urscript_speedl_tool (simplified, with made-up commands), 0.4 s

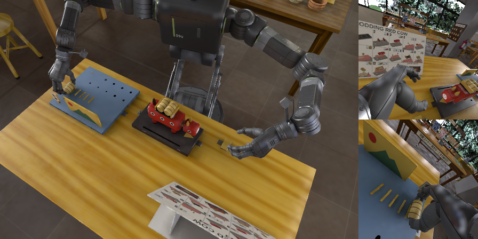R -497 877 749, 0 100 0, -47 0 -88, 48, tips 15 13 124, 24 75 125, 6 77 125, -10 40 66, -22 39 60. L 203 745 409, -69 61 40, 50 -1 87, 58, tips 15 -10 124, 24 -83 125, 6 -83 125, -10 -40 66, -22 -39 60. Base. Camera 900, 1 83 55, 100 -1 0

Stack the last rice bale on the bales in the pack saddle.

right: speedl(in_tool([0.000, 0.000, 0.000, 0.00, 0.00, 0.00]), a=5)
right: rq_move(170)
right: set_thumb([0.001, 0.013, -0.002])
right: set_index([-0.001, -0.002, -0.001])
right: set_middle([0.000, -0.004, -0.002])
right: set_ring([0.000, 0.000, -0.005])
right: set_little([0.000, 0.000, -0.004])
left: speedl(in_tool([0.000, 0.000, 0.000, 0.00, 0.00, 0.00]), a=5)
left: rq_move(101)
left: set_thumb([0.000, 0.000, 0.000])
left: set_index([0.000, 0.000, 0.000])
left: set_middle([0.000, 0.000, 0.000])
left: set_ring([0.000, 0.000, 0.000])
left: set_little([0.000, 0.000, 0.000])
set_base([0.000, 0.000, 0.000])
